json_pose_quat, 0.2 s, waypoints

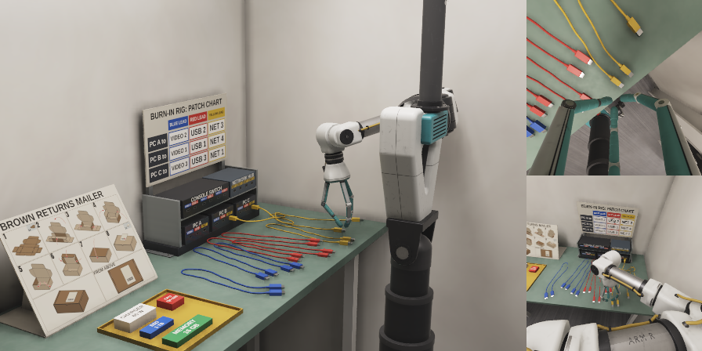R 342 -358 84, -17 -3 -98, -92 -34 17, 16, tips 0 -11 200, 17 10 200, -11 7 199. Base. Camera -510 1583 781, 50 -83 -25, -86 -51 0
{"arm": {"position": [0.342, -0.358, 0.084], "rotation": [0.061, 0.817, -0.570, -0.063], "gripper": 0.016, "thumb": [0.000, -0.011, 0.200], "index": [0.017, 0.010, 0.200], "middle": [-0.011, 0.007, 0.199]}, "base": [0.000, 0.000, 0.000]}

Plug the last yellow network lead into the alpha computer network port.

{"arm": {"position": [0.338, -0.359, 0.067], "rotation": [0.062, 0.829, -0.552, -0.063], "index": [0.018, 0.009, 0.199]}}
